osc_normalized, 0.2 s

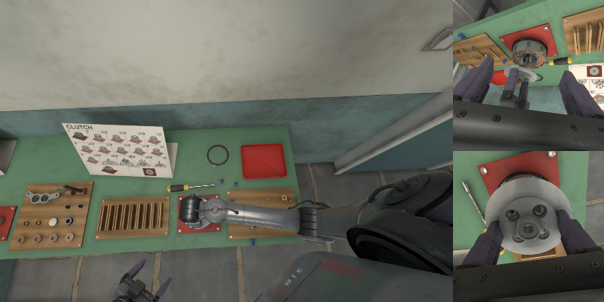R 325 11 916, 3 0 -100, -78 62 -2, 78. L 251 229 1010, 18 -52 -83, 94 35 -2, 94. Base. Head -39 69. Camera 203 -35 1774, 28 -23 -93, -64 -77 0

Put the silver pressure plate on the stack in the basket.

[0.084, 0.026, -0.132, -0.014, 0.044, 0.039, -0.44, 0.000, 0.000, 0.000, 0.000, 0.000, 0.000, -0.99, 0.000, 0.000, 0.000, 0.000, 0.000]
